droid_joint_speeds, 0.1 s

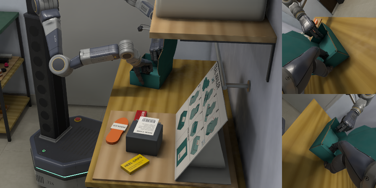R joints 35 42 -58 79 66 -76 -76, 520 -85 36, 27 3 -96, -7 100 1, 27, tips 16 28 123, 24 70 125, 7 70 125, -10 40 52, -22 40 54. L joints 54 62 -95 89 83 -50 -59, 501 133 34, 27 3 -96, -12 99 0, 3, tips 14 -36 123, 24 -54 123, 7 -54 122, -10 -43 56, -22 -42 51. Torso joints 551. Base. Camera 1251 -1683 985, -37 78 -50, 90 43 1

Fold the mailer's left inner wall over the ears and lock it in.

[-0.04, 0.25, 0.16, 0.24, 0.11, -0.30, 0.30, 0.67, 0.000, 0.000, 0.000, 0.000, 0.000, 0.000, -0.010, 0.002, 0.010, -0.003, 0.000, 0.046, 0.005, -0.024, 0.021, 0.02, 0.03, 0.02, 0.07, -0.01, -0.03, 0.06, 0.99, -0.011, 0.111, 0.030, 0.007, -0.041, 0.011, 0.010, -0.040, 0.010, 0.000, 0.000, 0.000, 0.000, 0.000, 0.000, 0.001, 0.000, 0.000, 0.00]
